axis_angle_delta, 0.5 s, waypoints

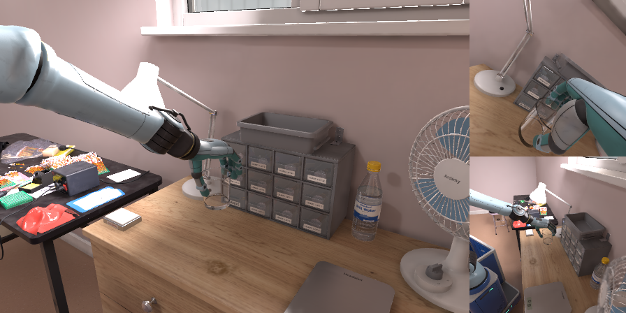R 592 433 159, 23 20 -95, 72 63 30, 71, tips 18 12 148, 25 102 149, 4 101 149, -15 95 145, -32 97 130. Camera 490 -353 518, 18 92 -35, 98 -19 0

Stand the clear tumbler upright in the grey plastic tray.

position: 8.6 -2.4 20.0; rotation: -0.15 -0.10 0.98 1.2; gripper: 5.6; thumb: 0.3 3.9 -0.8; index: -0.1 -2.5 -0.3; middle: 0.1 -1.2 -0.2; ring: 0.0 0.0 0.0; little: 0.0 0.0 0.0
